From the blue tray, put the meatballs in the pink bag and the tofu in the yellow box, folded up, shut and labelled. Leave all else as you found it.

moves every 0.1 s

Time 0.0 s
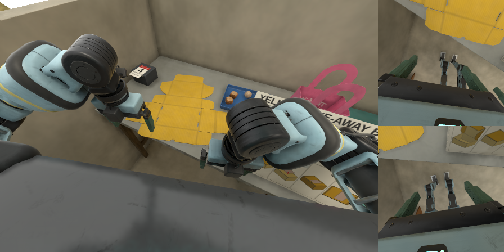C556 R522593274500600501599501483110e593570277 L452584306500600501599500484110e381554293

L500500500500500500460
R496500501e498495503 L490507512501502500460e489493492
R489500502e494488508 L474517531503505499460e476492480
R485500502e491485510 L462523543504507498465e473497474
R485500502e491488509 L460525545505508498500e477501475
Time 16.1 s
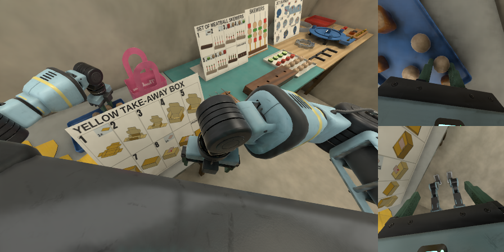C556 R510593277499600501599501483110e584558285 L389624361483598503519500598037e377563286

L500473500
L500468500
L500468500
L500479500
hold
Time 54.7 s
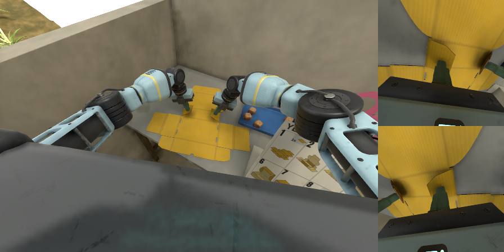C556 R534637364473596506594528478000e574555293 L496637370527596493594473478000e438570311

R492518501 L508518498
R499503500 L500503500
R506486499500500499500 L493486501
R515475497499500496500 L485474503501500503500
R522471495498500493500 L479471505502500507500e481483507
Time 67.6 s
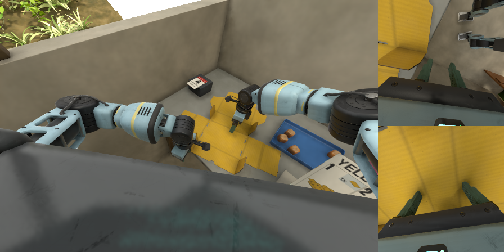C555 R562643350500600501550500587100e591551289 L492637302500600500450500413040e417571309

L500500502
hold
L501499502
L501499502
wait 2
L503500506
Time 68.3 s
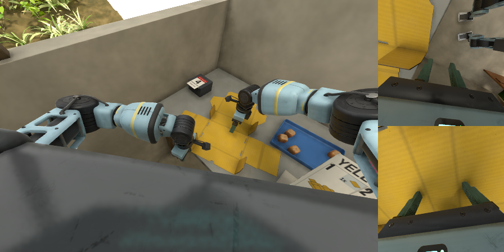C555 R562643349500600501550500587100e591551289 L493637303500600500450500413040e417571309

L505499511
L505495511
L505492509
L505489509503500499500
L506488512506500497500
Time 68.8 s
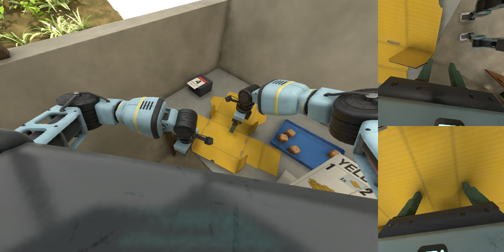C555 R562643350500600501550500587100e591551289 L495633307501600502450502413039e419569310

L508487515507500496500
L510487518508500495500
L512488521509500494500
L513491523509500494500
L514495525508500495500
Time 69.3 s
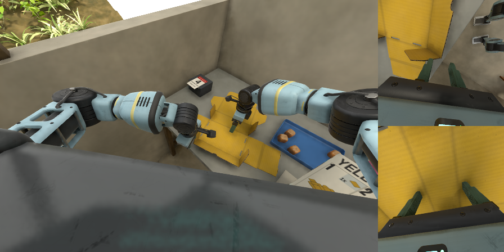C555 R562643350500600501550500586100e591551289 L500626316510598517451519415039e419566312

L515498526508499495500e505496502
L514502525508499495500
L514505521508500496500
L521505506505500498500
L530505491500500500500
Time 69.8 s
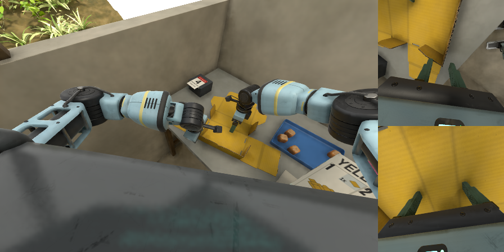C555 R562643350500600501550500586100e591551289 L510626324516595528453532418040e423566312

L539511487494500503500
L544516489489500505500
L538518489487501504500
L529514493489501500500
L523513494490501498500
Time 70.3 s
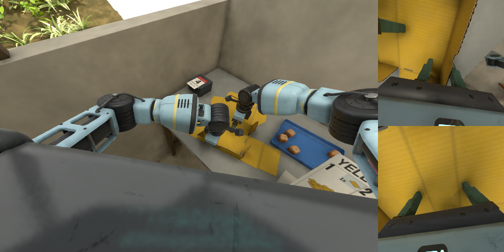C556 R562643350500600501550500586100e590551289 L528633318511599509451514414040e445571310

L522514494489501497500
L526519494487501495500
L527524494486500494500
L517522497491500496500
L506516500
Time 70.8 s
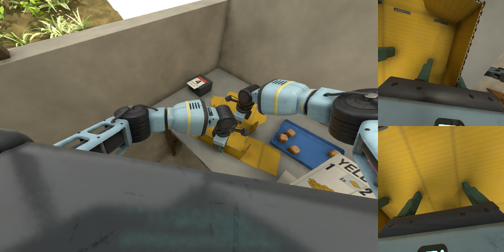C556 R562643350500600501550500587100e590551289 L539643315518598489450500413040e454578305

L501510502
hold
hold
R510492492
R522478486
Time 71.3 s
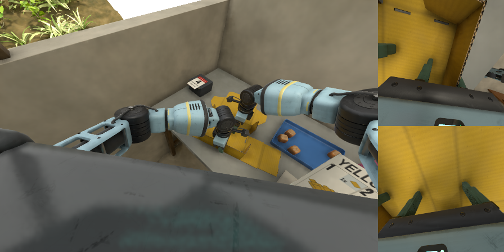C556 R565641347500600500550500587101e593550288 L540643314519598490450501413040e455578304

R534477484e534474484
R538491479
R534500480 L499508500
R526501484
R512501488e516502488
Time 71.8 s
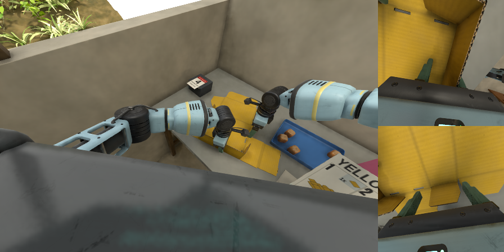C556 R581636337500600501550500587101e609542279 L539643315519598491451501413040e455578305

R500501489e510504492 Le502499500
R496497491
R496491493
R495490491
R493489489
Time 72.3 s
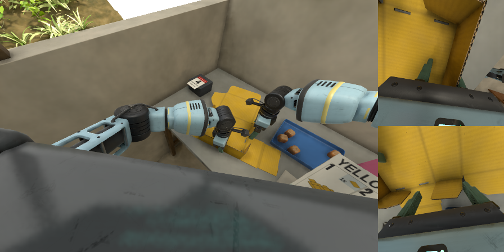C556 R579632334500600502550498587102e613540275 L539643315519598491450501413040e455577305

R491488485
R490488482
R488490479
R487494476
R487498474
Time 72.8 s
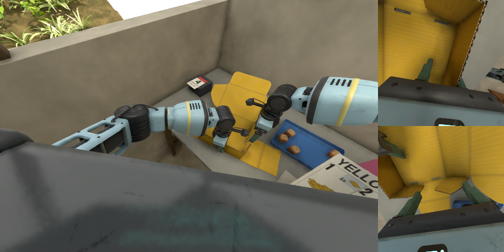C556 R574624325501600503550497587101e617535271 L539643315519598491450501413040e455577305

R486502474e503495497
R487506475
R489508478
R492510483
R495510488
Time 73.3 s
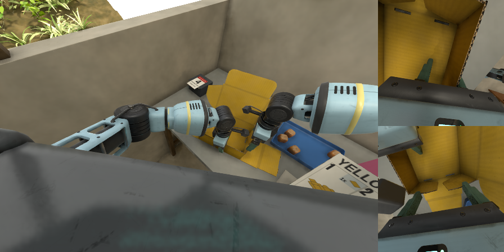C555 R568624315501600503550497587101e619533270 L540643315519598491450502413040e455577305

R498511493
R500511497
hold
hold
R500511499497500501478 L497495501
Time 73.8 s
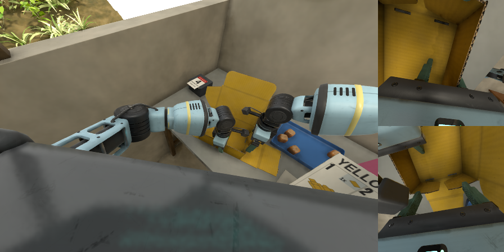C555 R568624314501600502550498587100e619533270 L539643315519598491450502413041e455578306

R499511500 L494482502499500502500
R498511501 L493471503499500502500
R498511501 L493468503500500502500
R498511501 L492471505500497504500
R498511501 L491473508501494505500
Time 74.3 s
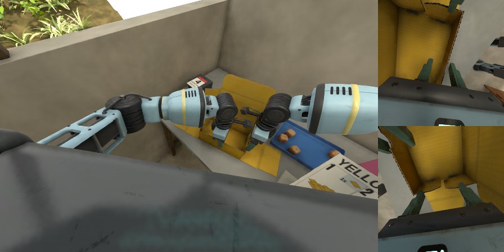C556 R566625314500600501549499587079e618533270 L535628316515599492453500412040e451571309

L491473508502494506500
L491475507501494506500
L495485505
L498496503500499501500
hold
hold
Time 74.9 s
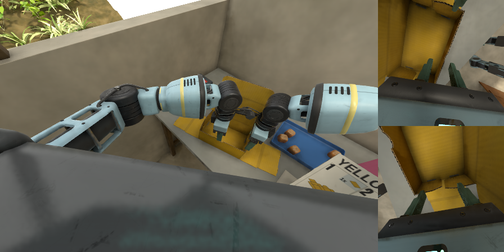C556 R566625314500600500549500587078e618534271 L532619318509599495460499409040e451565311

hold
hold
L500502500
L500503500
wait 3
L484500516500488502460e487496504
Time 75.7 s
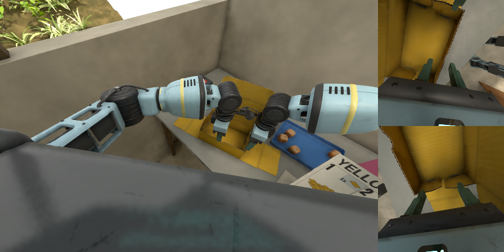C556 R566625314500600500549500587078e618534271 L532619318509599495459499409040e451565311

L468499532500476503500e475494506
L461499538500472503500
L461499537500472504500
L462499536500472504500
L462498536500472504500
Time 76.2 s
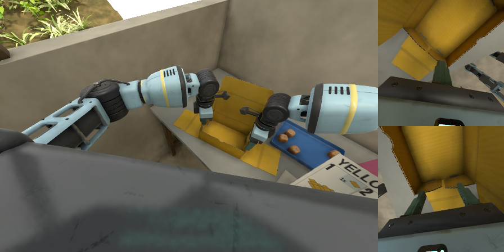C556 R566625314500600500549500587078e618534271 L512618337505600499509498400000e437563314

L462500536500473503500
L463503536500473503500
L465513533500472503500
L467522531500472502500e489505498
L468529530500472501500e491508497
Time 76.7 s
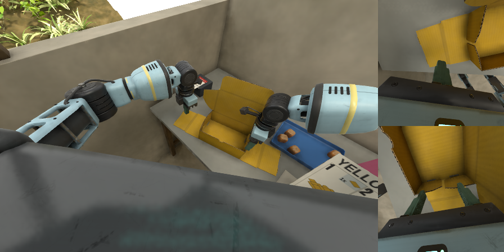C556 R566625314500600500549500587078e618534271 L492623355500600499559500419000e428564313

L470532529500473500500e495511496
L474533525501476500500
L480531520501481500500
L489527512500489500500
L497523505500496500500
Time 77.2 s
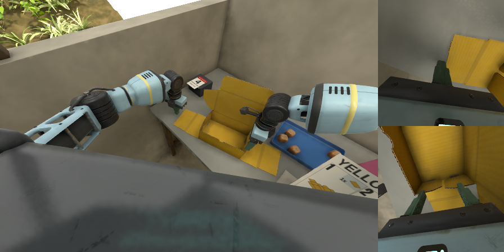C556 R566625314500600500549500587078e618534271 L479639367500600499586499448000e428570311

L501517501501499500500
L501513500
L501507501
L501504501
hold
hold
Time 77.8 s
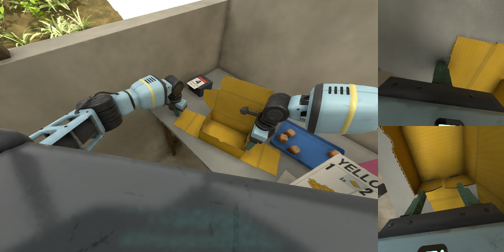C555 R566625314500600500549500587078e618534271 L479644367500600500586500449000e430572311

L504503498
L506502496
L508502495
L508501496
L506497497
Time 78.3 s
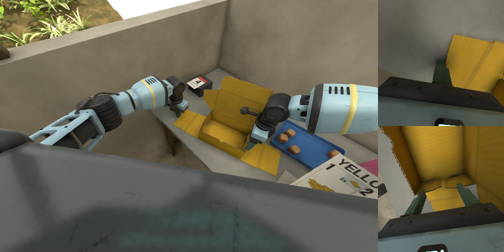C556 R566625314500600500549500587078e618534271 L481644365499600501586501449000e430573310

L506492498
L507487498
L507486497
L506491498
hold
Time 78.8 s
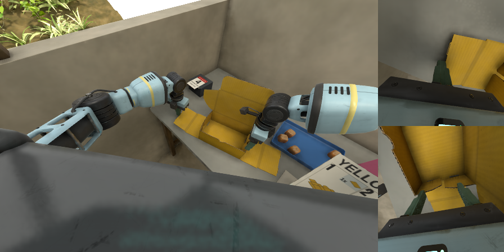C556 R566625314500600500549500587078e618534271 L482639365499600501586501449000e429571311

L505500498
hold
hold
L507495497495500492500
L509490496491500486500
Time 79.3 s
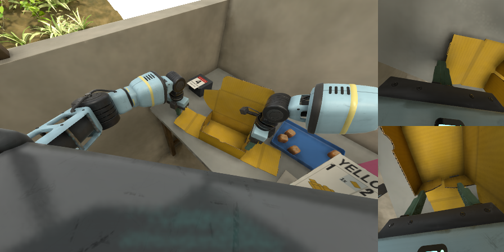C556 R566625314500600500549500587078e618534271 L482638364503600498586496450000e428571311

L510488495490501483500
L513489494490501483500e494500499
L516492492490500483500
L519497490490500483500
L520505489490501485500
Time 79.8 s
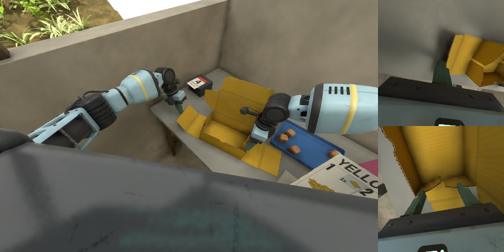C556 R566625314500600500549500587078e618534271 L488633362533593481580462453000e425572310

L520506489492501488500
L519494490495500491500
L518482490497500494500
L519477489497500495500
L521478489497500496500
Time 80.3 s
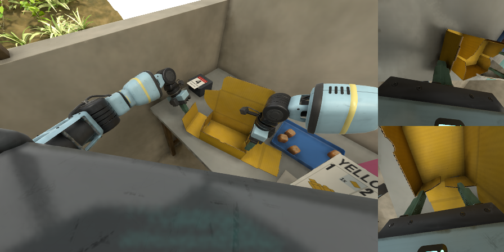C556 R566625314500600500549500587080e618534271 L497628356546584473573446457000e427575309

L514487493
L505495498
hold
hold
hold
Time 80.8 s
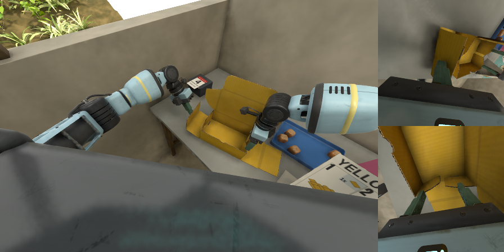C556 R566625314500600500549500587079e618534271 L500624354548583472572445458000e427574309

L500504501498500497540
L500507501497500494540
L511504495496500493540
L524498487495500492540
L530497483495500493540
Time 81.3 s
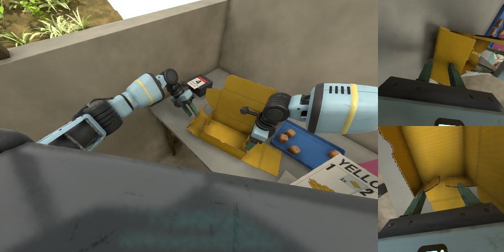C556 R566625314500600500549500587079e618533271 L505625351556576467566435461045e429577308

L530499483496500494527
L527502485e509505498
L525504486e509503499
L526501485501501501500e511501499
L528500483502501503500e512501500
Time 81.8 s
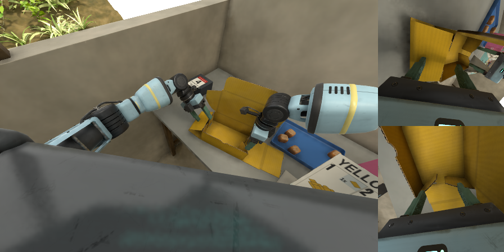C556 R566625314500600500549500587078e618534271 L518625344558574466564433462073e434579307

L521501487
hold
L501501500499500499500
hold
hold
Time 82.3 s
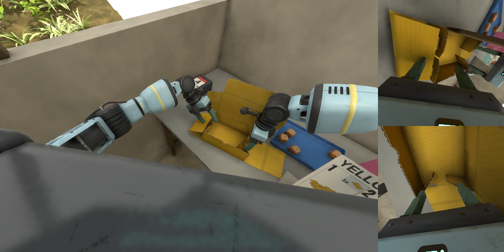C556 R566625314500600499549500587078e618534271 L523624341556576467565435461072e435579307

L498505502502500505480
L497509503505500510500
L499509501508500513500
L501508500509500515500
L502509499509500516500
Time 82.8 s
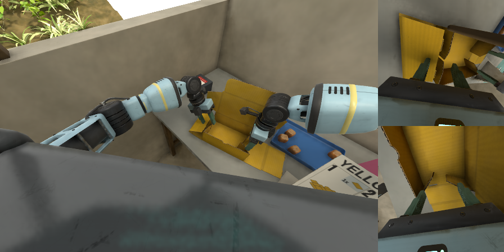C556 R566625314500600499549500587078e618534271 L522628341541588476576453455052e438576309

L502510499509500516500
L501512500509500515500
L501513500509500515500
L501515501508500515500
L501515501508500513500
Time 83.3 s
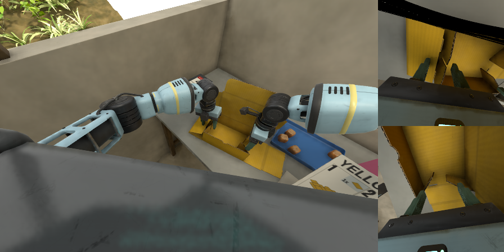C556 R566625314500600499549500587078e618534271 L523634341513599492585485450052e448572309

L500509501505500508500
L499504501
hold
hold
hold
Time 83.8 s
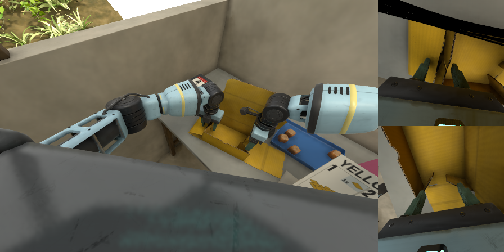C556 R566625314500600499549500587078e618534271 L523636341506600497586493449052e451572309

L498505504508500500480e492499502
L496509508515500499500
L497508510517500495500
L499507509516499492500
R500507501 L501505507515499491500
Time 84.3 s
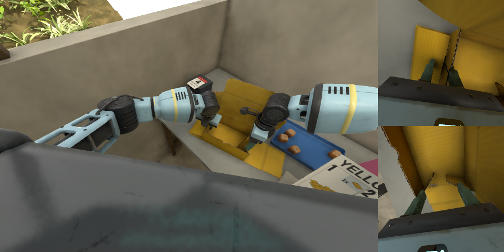C556 R566625314500600500549500587078e618534271 L522639344512597520586500449032e443573310

L502505506514500491500
L502505505509501494500
hold
hold
L497505505500500499476
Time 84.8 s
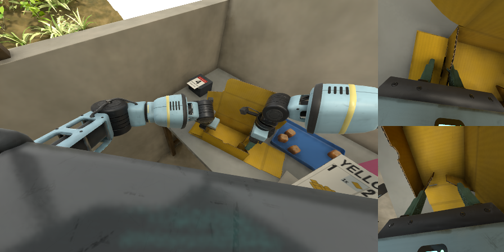C555 R566625314500600500549500587078e618534271 L522639345520592534586500449032e438575309

L494505507
L493505507
L494506506
L495506506498499498500
hold
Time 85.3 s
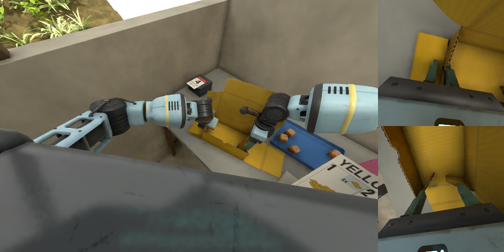C555 R566625315499600500549500587077e617534271 L520639346518592536586504448018e437575310

L496506505
hold
hold
hold
hold
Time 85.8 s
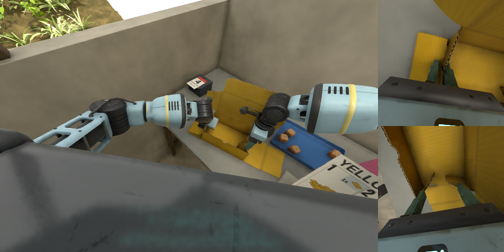C555 R566625315499600500549500587077e617534271 L521639346518592536586503449014e437575309

hold
hold
hold
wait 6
L495506504497500498504
hold
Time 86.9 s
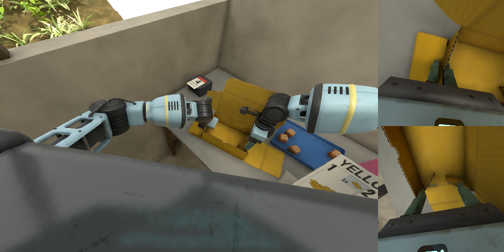C555 R565625315499600500550500587078e617534271 L521639346519592536586502449013e437575309

hold
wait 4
L496505504497500499515
L501504505498501499500
L507500504498502498500e504497501
R503507499500501499500 L508496501e504495502
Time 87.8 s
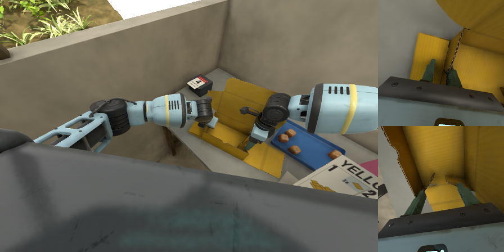C556 R566625314500600500550500587078e618534271 L522639347520592534585501448028e438575309

R506508498 L504494500
R507508497500502500500 L500487499497501501500
R508508496499502500500 L499477499494500503500
R508509496 L500471498491500506500
R508509497499501499500 L499469497488500508500
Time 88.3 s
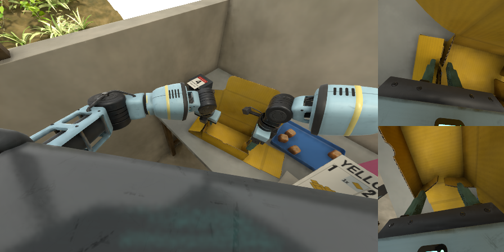C556 R568625314499600501551499586077e620534269 L522629346516595526585500448028e440569312

L498468497486500509500
R505510498 L498471497487500508500
L500483498492500505500
hold
L500501500
